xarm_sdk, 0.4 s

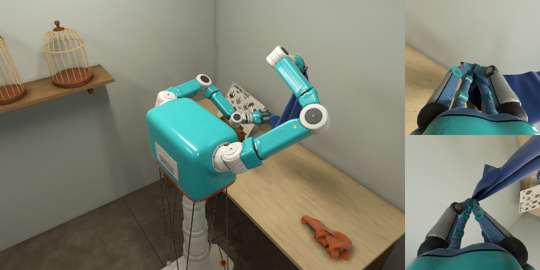R 500 -162 782, 87 6 -49, -18 96 -21, 0, tips 0 -6 125, 3 0 126, 0 7 124, -7 0 125. L 578 38 409, 90 -43 -1, 15 29 95, 0, tips 0 6 124, 5 0 124, 0 -5 127, -8 0 125. Base. Camera -576 -939 1353, 46 67 -59, 81 -58 -2
right.set_servo_cartesian([500.4, -162.1, 781.5, -156.9, 57.7, -149.4])
right.set_gripper_position(0)
right.move_thumb(0.0, -5.7, 125.5)
right.move_index(2.8, 0.0, 126.4)
right.move_middle(0.0, 7.2, 123.6)
right.move_ring(-7.3, 0.0, 124.8)
left.set_servo_cartesian([577.6, 37.8, 408.9, 90.7, 19.0, 65.0])
left.set_gripper_position(0)
left.move_thumb(0.0, 5.9, 123.8)
left.move_index(4.9, 0.0, 124.0)
left.move_middle(0.0, -4.8, 127.3)
left.move_ring(-8.4, 0.0, 124.9)
base.move(0.0, 0.0, 0.0)

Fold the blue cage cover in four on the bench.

right.set_servo_cartesian([485.8, -215.0, 730.8, -152.2, 56.6, -140.8])
right.move_thumb(0.0, 22.4, 104.9)
right.move_index(-36.2, 0.0, 95.5)
right.move_middle(0.0, -24.9, 96.7)
right.move_ring(27.0, 0.0, 95.6)
left.set_servo_cartesian([565.3, 46.3, 468.4, 97.3, 3.5, 64.2])
left.move_thumb(0.0, -18.1, 106.5)
left.move_index(-27.1, 0.0, 95.9)
left.move_middle(0.0, 34.2, 97.0)
left.move_ring(26.5, 0.0, 96.8)
